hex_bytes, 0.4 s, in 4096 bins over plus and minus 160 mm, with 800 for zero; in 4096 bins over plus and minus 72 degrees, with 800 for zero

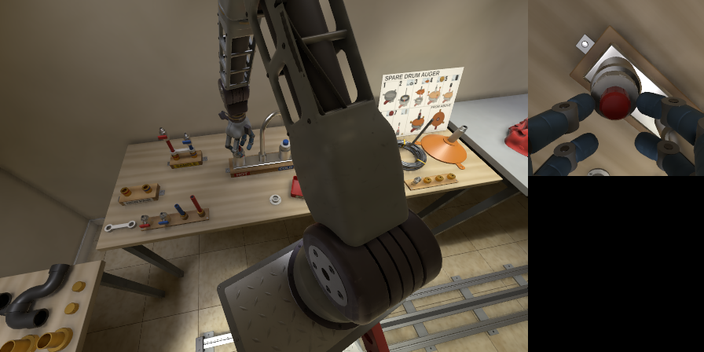R -91 578 562, 0 100 0, 60 0 80, 32, tips 19 -24 146, 18 24 146, -18 23 146, -18 -23 147. Base. Head -28 54. Camera 721, 0 81 59, 100 0 0

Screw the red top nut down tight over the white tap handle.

84E8AC8008027FD285C01800800800800800800800800800800800800800800800800800
